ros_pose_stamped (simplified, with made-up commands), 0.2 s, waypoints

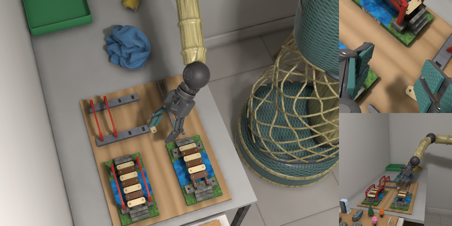R 689 376 899, 47 45 -76, 69 -72 0, 69. Camera 711 1081 2299, -3 -48 -88, -100 3 2
pose: {position: {x: 0.6891, y: 0.3757, z: 0.8988}, orientation: {x: -0.871, y: -0.349, z: -0.321, w: 0.128}}
gripper: {position: 0.0692}

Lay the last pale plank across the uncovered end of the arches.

pose: {position: {x: 0.7055, y: 0.3516, z: 0.8946}, orientation: {x: -0.890, y: -0.278, z: -0.346, w: 0.107}}
